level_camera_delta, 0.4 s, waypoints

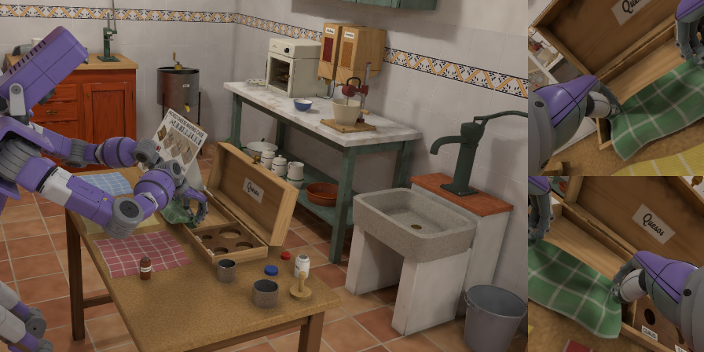R -186 832 1728, -1 100 1, 86 0 51, 0, tips 18 49 120, 21 62 126, 4 57 124, -12 55 121. L -282 828 1879, -1 100 0, -86 0 -51, 0, tips 16 -57 121, 21 -70 125, 4 -65 125, -13 -63 122. Base. Camera 877, 3 35 93, 100 -8 0

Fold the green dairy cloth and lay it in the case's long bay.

R504510502500502499500t502519490i499480492m501494497r500501500 L506514504500502499500t503478487i499519494m500507498r500499500 B500500500
